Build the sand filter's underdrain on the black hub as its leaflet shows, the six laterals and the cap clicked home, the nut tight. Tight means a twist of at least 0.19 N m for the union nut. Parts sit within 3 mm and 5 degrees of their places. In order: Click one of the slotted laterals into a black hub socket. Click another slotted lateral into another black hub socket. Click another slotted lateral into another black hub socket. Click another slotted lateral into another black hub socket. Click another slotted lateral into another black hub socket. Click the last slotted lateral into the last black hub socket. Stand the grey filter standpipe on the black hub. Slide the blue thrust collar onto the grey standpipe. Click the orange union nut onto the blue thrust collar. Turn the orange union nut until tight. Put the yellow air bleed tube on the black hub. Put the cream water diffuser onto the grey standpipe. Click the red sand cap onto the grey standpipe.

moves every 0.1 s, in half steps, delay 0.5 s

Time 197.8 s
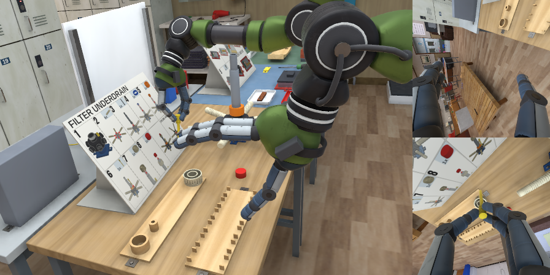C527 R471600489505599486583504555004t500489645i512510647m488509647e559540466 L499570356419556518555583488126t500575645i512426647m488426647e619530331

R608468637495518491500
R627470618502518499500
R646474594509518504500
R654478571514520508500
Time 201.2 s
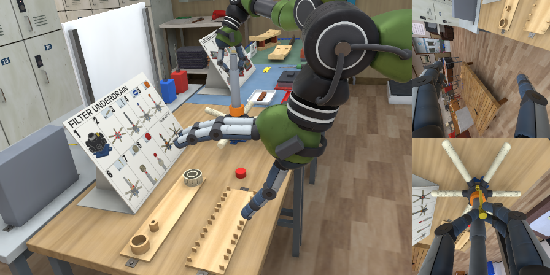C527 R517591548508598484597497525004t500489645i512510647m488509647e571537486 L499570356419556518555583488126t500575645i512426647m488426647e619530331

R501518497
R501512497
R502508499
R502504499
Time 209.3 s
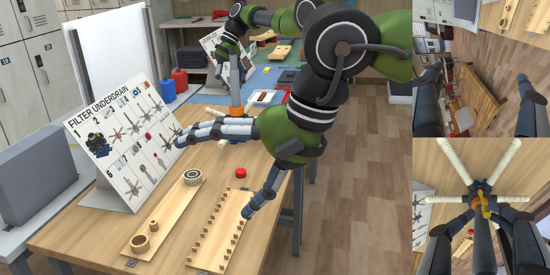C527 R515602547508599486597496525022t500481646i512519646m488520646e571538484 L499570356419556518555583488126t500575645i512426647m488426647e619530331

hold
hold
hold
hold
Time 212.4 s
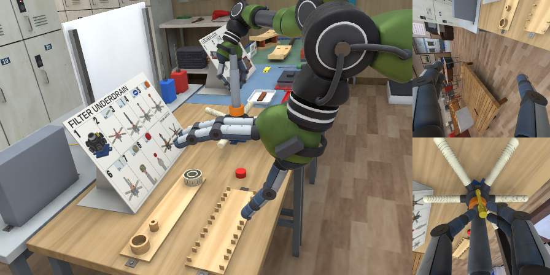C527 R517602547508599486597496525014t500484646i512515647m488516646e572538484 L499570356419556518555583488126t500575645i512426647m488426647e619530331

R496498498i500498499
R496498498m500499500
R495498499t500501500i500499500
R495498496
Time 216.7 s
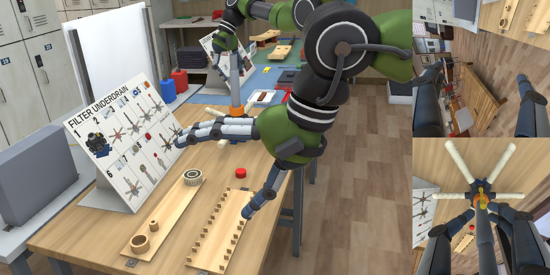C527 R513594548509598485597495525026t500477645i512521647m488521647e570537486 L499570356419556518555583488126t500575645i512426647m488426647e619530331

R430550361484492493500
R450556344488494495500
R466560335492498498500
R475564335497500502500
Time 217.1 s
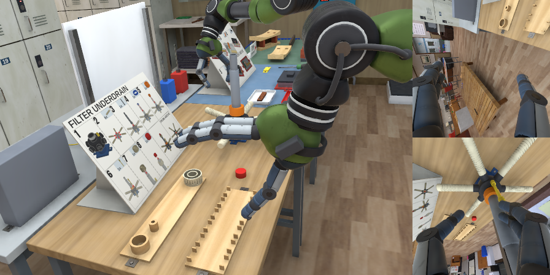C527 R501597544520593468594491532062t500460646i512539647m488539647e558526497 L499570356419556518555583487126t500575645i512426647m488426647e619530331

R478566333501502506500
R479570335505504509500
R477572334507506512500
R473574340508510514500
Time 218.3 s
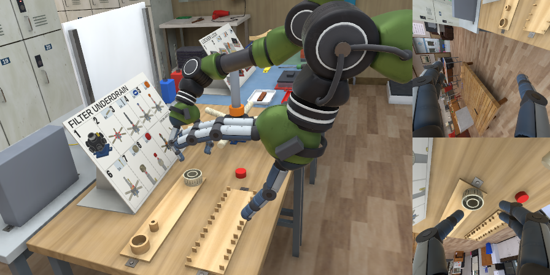C527 R480628473514593466596496529063t500459646i512539647m488539647e560540465 L499570356419556518555583488126t500575645i512426647m488426647e619530330

hold
hold
hold
hold
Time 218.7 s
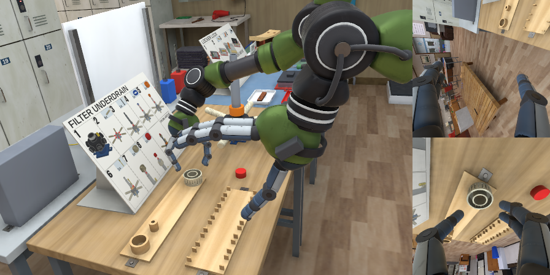C527 R478631468509594467597499525063t500459646i512539647m488539647e562542461 L499570356419556518555583488126t500575645i512426647m488426647e619530331

hold
R503498501
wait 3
R501506502
R499514503
R500524504
R500532504
R502538503
R501538502
R502532499
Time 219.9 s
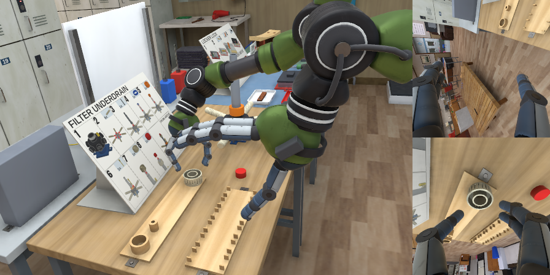C527 R478632468509594467597500525063t500459646i512539647m488539647e562542461 L499570356419556518555583488126t500575645i512426647m488426647e619530331

R502524499
hold
hold
hold
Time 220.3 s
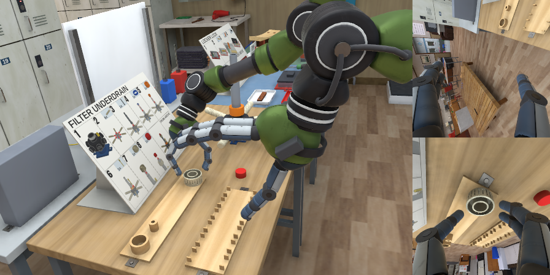C527 R478636469509594467597500525063t500459646i512539647m488539647e559540463 L499570356419556518555583488126t500575645i512426647m488426647e619530331

hold
hold
Rt500505500i500495500m500495500
hold
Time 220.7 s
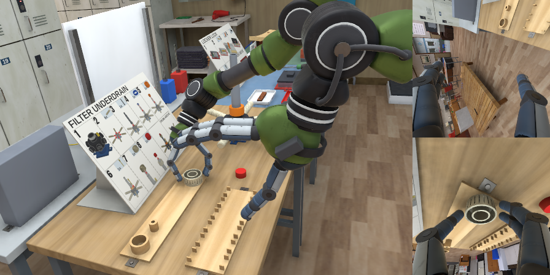C527 R478641469509594467597500525063t500459646i512539647m488539647e555538464 L499570356419556518555583488126t500575645i512426647m488426647e619530331

Rt500505500i500495500m500495500
Rt500505500i500495500m500495500
Rt500505500i500495500m500495500
Rt500505500i500495500m500495500
Rt500505499i500496499m500496499
Rt500514497i500489498m500489498
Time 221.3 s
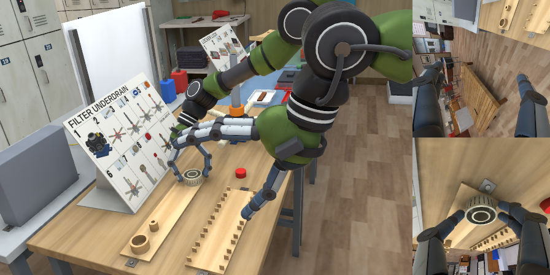C527 R478641469509594467597500525057t500463646i512537647m488537647e555538464 L499570356419556518555583488126t500575645i512426647m488426647e619530331

Rt500524492i500482495m500482495
Rt500526492i500480495m500481495
R502496499t500525492i500479495m500479495
R502490499
R503476501
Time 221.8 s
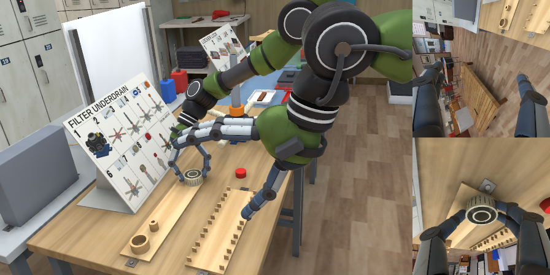C527 R478641469509594467597500525050t500466646i512533647m488533647e555538464 L499570356419556518555583488126t500575645i512426647m488426647e619530331

R505460504
R515440519497504502500
R527418540496508505500
R547400566495514507500
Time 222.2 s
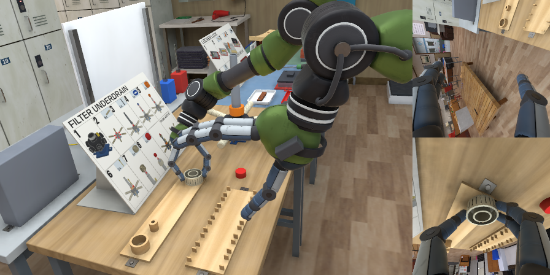C527 R478641469509594467597500525047t500468645i512533647m488532647e555538464 L499570356419556518555583488126t500575645i512426647m488426647e619530331

R560384585496518509500
R571374600499522510500
R576368604501524511500
R580364604504524511500
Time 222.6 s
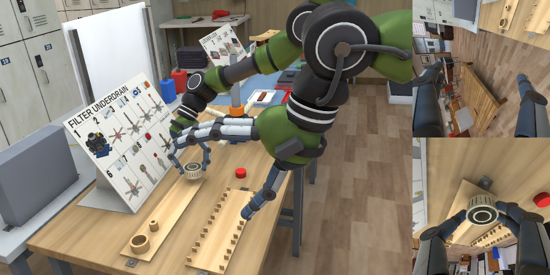C527 R479634471508594466597501524047t500468645i512533647m488532647e560540463 L499570356419556518555583488126t500575645i512426647m488426647e619530331

R581362601507524512500
R581362601510524510500
R580362600511524507500
R579362602512524505500
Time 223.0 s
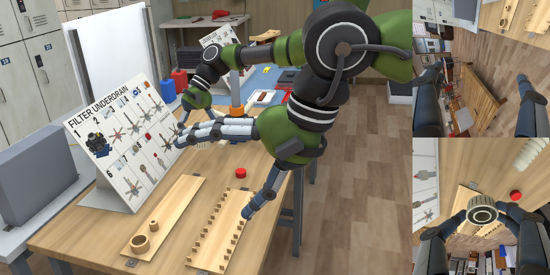C527 R487616484499593465599506513047t500468645i512533647m488532647e574545460 L499570356419556518555583488126t500575645i512426647m488426647e619530331

R577364606510522501500
R572372613507522496500
R566382624501520490500
R554406626493516483500
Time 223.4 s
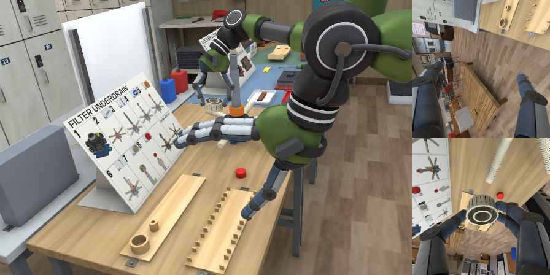C527 R499594501488594469599513500047t500468645i512533647m488532647e583546456 L499570356419556518555583488126t500575645i512426647m488426647e619530331

R539436621483510478500
R522466596481506479500
R512490562484504484500
R506500531
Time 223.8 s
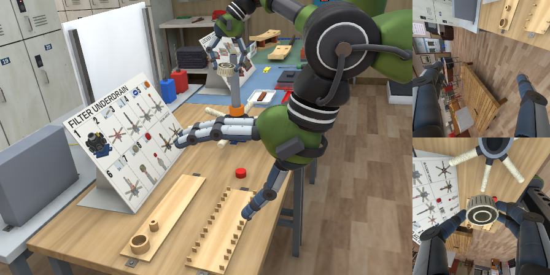C527 R511573518483596476598514488047t500468645i512533647m488532647e584546459 L499570356419556518554583488126t500575645i512426647m488426647e619530331

R503502510
hold
hold
hold
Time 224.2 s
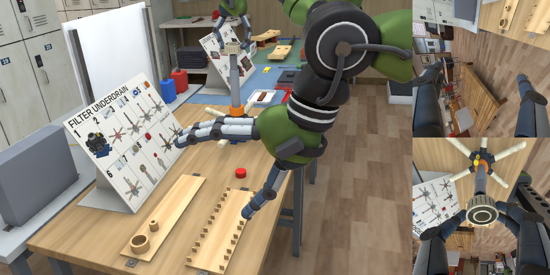C527 R517564536491595469598503482047t500468645i512533647m488532647e577542476 L499570356419556518555583488126t500575645i512426647m488426647e619530331

R502500499
hold
hold
hold
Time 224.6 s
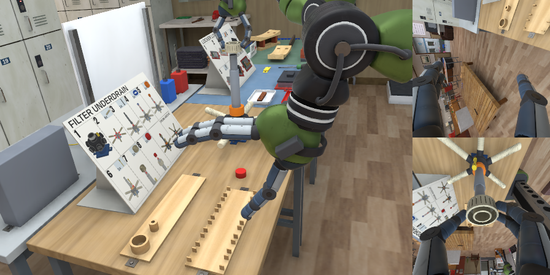C527 R517564538494594466598500481047t500468645i512533647m488532647e575540481 L499570356419556518555583488126t500575645i512426647m488426647e619530331

hold
hold
hold
R500498496
hold
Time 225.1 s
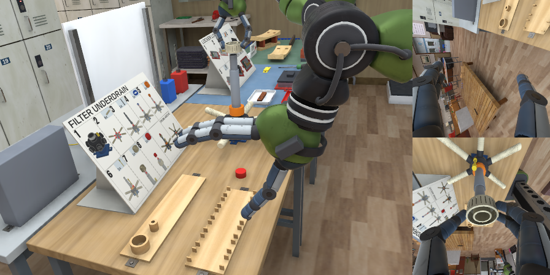C527 R517565538494594466598500481047t500468645i512533647m488532647e575540481 L499570356419556518555583488126t500575645i512426647m488426647e619530331

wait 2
R501500497
R501504497501500497500
R499508498502500496500
R497514499
R499516498
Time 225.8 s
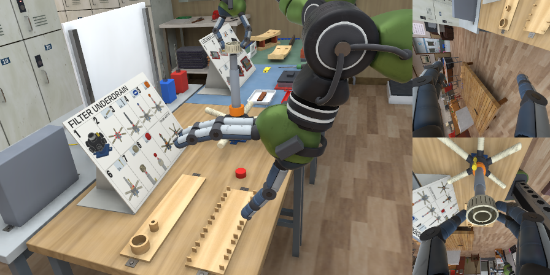C527 R517565538494594467598500481047t500468645i512533647m488532647e575540481 L499570356419556518555583488126t500575645i512426647m488426647e619530331

R499518498502500499500
R501514497
R501510497
R501506497
hold
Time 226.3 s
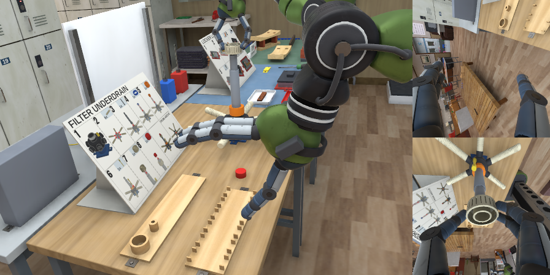C527 R517566538495594467598498481047t500468645i512533647m488532647e575540480 L499570356419556518555583488126t500575645i512426647m488426647e619530331

hold
hold
R503504498
R503510498
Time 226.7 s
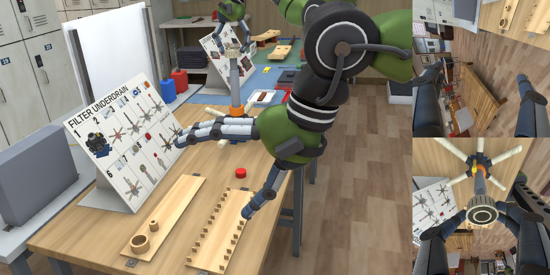C527 R517569538496595468598498481047t500468645i512533647m488532647e575540480 L499570356419556518555583488126t500575645i512426647m488426647e619530331

R502520496
R501530497
R501536497t500524493i500478494m500479494
R501538497
R501532497
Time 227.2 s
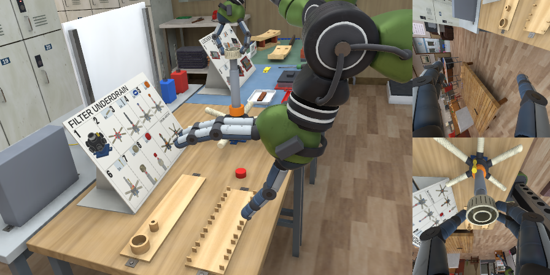C527 R517569538496595468598498481047t500468645i512533647m488532647e575540479 L499570356419556518555583488126t500575645i512426647m488426647e619530331

R501528497
R502520499
R502514499
hold
